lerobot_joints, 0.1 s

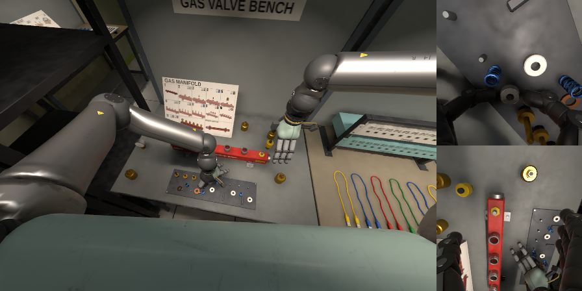R joints 111 44 -118 117 -72 7 -21, 470 -225 238, 0 0 -100, -100 -2 0, 126, tips 0 -75 145, 23 74 147, 0 74 147, -23 74 147. L joints 77 15 -120 102 -60 -19 130, 382 54 6, 0 -1 -100, -71 71 0, 32, tips 0 25 129, 23 -103 129, 0 -24 130, -23 -103 129. Torso joints 894. Base. Head 2 57. Camera 125 2 747, 54 2 -84, 4 -100 0
{"right_j1.pos": 111.0, "right_j2.pos": 44.2, "right_j3.pos": -117.7, "right_j4.pos": 117.0, "right_j5.pos": -71.8, "right_j6.pos": 7.5, "right_j7.pos": -20.5, "right_grip.pos": 100, "right_thumb_x.pos": 0.0, "right_thumb_y.pos": -75.3, "right_thumb_z.pos": 145.1, "right_index_x.pos": 23.0, "right_index_y.pos": 73.7, "right_index_z.pos": 146.7, "right_middle_x.pos": 0.0, "right_middle_y.pos": 73.7, "right_middle_z.pos": 146.7, "right_ring_x.pos": -23.0, "right_ring_y.pos": 73.7, "right_ring_z.pos": 146.7, "left_j1.pos": 77.2, "left_j2.pos": 15.4, "left_j3.pos": -119.6, "left_j4.pos": 102.4, "left_j5.pos": -59.5, "left_j6.pos": -18.8, "left_j7.pos": 130.1, "left_grip.pos": 25, "left_thumb_x.pos": 0.0, "left_thumb_y.pos": 25.3, "left_thumb_z.pos": 129.0, "left_index_x.pos": 23.0, "left_index_y.pos": -102.6, "left_index_z.pos": 129.2, "left_middle_x.pos": 0.0, "left_middle_y.pos": -24.3, "left_middle_z.pos": 130.5, "left_ring_x.pos": -23.0, "left_ring_y.pos": -102.6, "left_ring_z.pos": 129.2, "t1.pos": 893.8, "forward.pos": 0.0, "left.pos": 0.0, "turn_left.pos": 0.0, "pan.pos": 2.5, "tilt.pos": 57.0}

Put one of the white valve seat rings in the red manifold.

{"right_j1.pos": 111.0, "right_j2.pos": 44.2, "right_j3.pos": -117.7, "right_j4.pos": 117.0, "right_j5.pos": -71.8, "right_j6.pos": 7.5, "right_j7.pos": -20.5, "right_grip.pos": 100, "right_thumb_x.pos": 0.0, "right_thumb_y.pos": -75.3, "right_thumb_z.pos": 145.1, "right_index_x.pos": 23.0, "right_index_y.pos": 73.6, "right_index_z.pos": 146.8, "right_middle_x.pos": 0.0, "right_middle_y.pos": 73.6, "right_middle_z.pos": 146.8, "right_ring_x.pos": -23.0, "right_ring_y.pos": 73.6, "right_ring_z.pos": 146.8, "left_j1.pos": 77.1, "left_j2.pos": 15.8, "left_j3.pos": -119.5, "left_j4.pos": 102.6, "left_j5.pos": -59.2, "left_j6.pos": -18.9, "left_j7.pos": 130.3, "left_grip.pos": 19, "left_thumb_x.pos": 0.0, "left_thumb_y.pos": 20.3, "left_thumb_z.pos": 129.0, "left_index_x.pos": 23.0, "left_index_y.pos": -102.2, "left_index_z.pos": 129.4, "left_middle_x.pos": 0.0, "left_middle_y.pos": -19.3, "left_middle_z.pos": 130.5, "left_ring_x.pos": -23.0, "left_ring_y.pos": -102.2, "left_ring_z.pos": 129.4, "t1.pos": 893.7, "forward.pos": 0.1, "left.pos": 0.0, "turn_left.pos": 0.0, "pan.pos": 2.5, "tilt.pos": 57.0}
